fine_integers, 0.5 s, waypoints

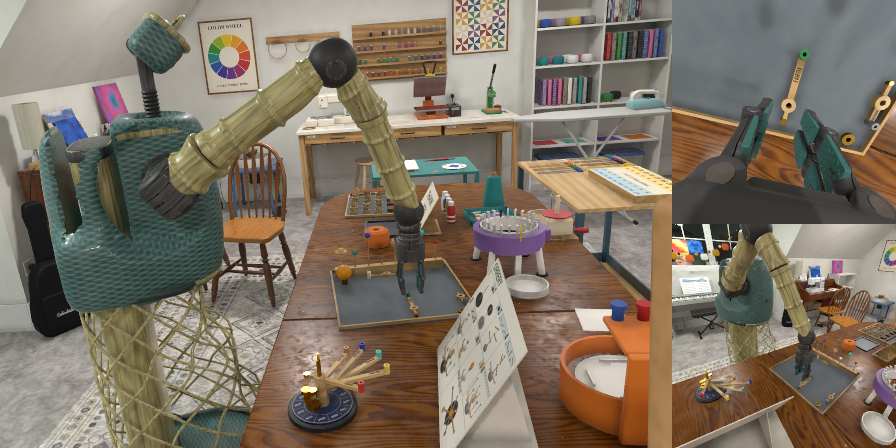R 700 -275 855, 0 0 -100, 97 -23 0, 39. Base. Camera 132 -1646 1560, 24 92 -32, 96 -27 -8
70024,-27542,85455,24673,19426,-82,3880,0,0,0

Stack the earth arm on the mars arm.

70718,-26946,82818,24590,19520,54,3880,23,8,-7
